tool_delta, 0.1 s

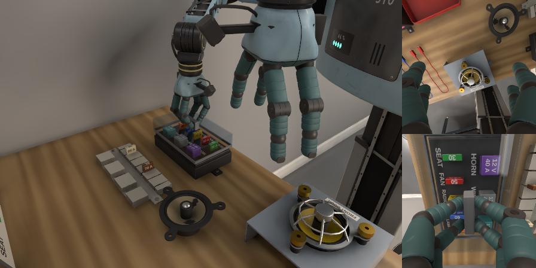R -26 375 686, -1 100 -1, -79 -1 -61, 6, tips 19 -11 130, 19 11 131, -19 12 131, -19 -11 131. L 86 172 317, 0 100 0, -24 0 97, 112, tips 19 66 131, 19 -66 131, -19 -66 131, -19 66 131. Base. Camera 1328, 0 52 85, 100 -1 0

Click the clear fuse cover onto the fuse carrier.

R500499510500500500494t500533477i500453453m500453453r500546455 L500500500 B500500500
